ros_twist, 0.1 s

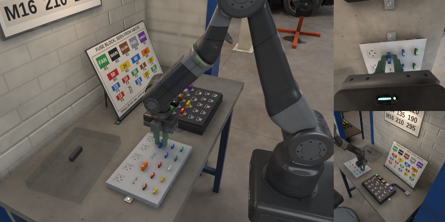R 495 -41 20, 0 0 -100, -98 18 0, 21. Base. Camera 279 631 653, 23 -79 -58, -96 -27 -1

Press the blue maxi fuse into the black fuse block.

twist: {linear: {x: 0.000, y: 0.000, z: 0.000}, angular: {x: 0.00, y: 0.00, z: 0.00}}
gripper: {position: 0.021}
cmd_vel: {linear: {x: 0.000, y: 0.000}, angular: {z: 0.00}}
